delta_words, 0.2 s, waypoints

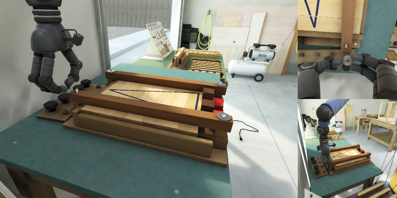R -246 209 461, -1 100 0, -31 0 -95, 17, tips 0 -22 159, 15 18 160, -15 19 160. Base. Camera 310, 0 46 89, 100 -1 0

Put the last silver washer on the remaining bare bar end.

R right 22 up 14 near 4 tipaway 0 close 15t500503499i500498499m500499500 B500500500
